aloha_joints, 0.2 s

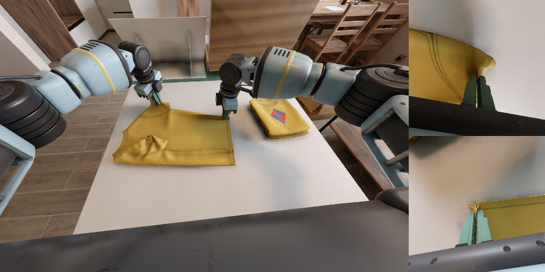R joints 119 25 -97 79 87 -81 -34, 601 -134 825, 5 0 -100, -100 2 -5, 5. L joints 119 14 -94 46 91 -77 -86, 705 151 839, 13 -7 -99, 87 -46 15, 4. Torso joints 354. Base. Head -6 54. Camera 205 -7 1244, 58 -6 -81, -10 -100 0
[2.069, 0.242, -1.639, 0.806, 1.584, -1.341, -1.494, 0.04, 2.079, 0.430, -1.684, 1.378, 1.520, -1.414, -0.590, 0.04, 0.354, 0.000, 0.000, 0.000, -0.099, 0.948]

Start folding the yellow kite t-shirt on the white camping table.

[2.100, 0.353, -1.636, 1.036, 1.546, -1.309, -1.281, 0.05, 2.095, 0.465, -1.693, 1.479, 1.456, -1.388, -0.506, 0.06, 0.354, 0.000, 0.000, 0.000, -0.100, 0.948]
